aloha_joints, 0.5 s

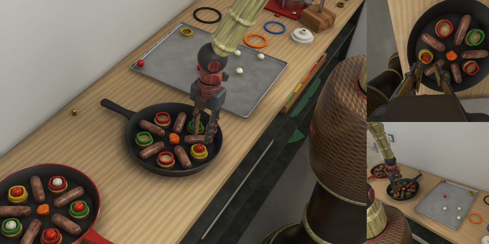R joints -6 22 43 92 0 23 -54, 541 58 86, 0 0 -100, 87 -50 0, 34. Torso joints 411. Base. Camera 620 1237 1226, -1 -73 -68, -100 -5 7
[-0.110, 0.384, 0.743, 1.600, 0.003, 0.410, -0.944, 0.26, 0.411, 0.000, 0.000, 0.000]

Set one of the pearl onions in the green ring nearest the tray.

[0.122, 0.310, 0.767, 1.687, -0.001, 0.383, -1.171, 0.30, 0.411, 0.000, 0.000, 0.000]
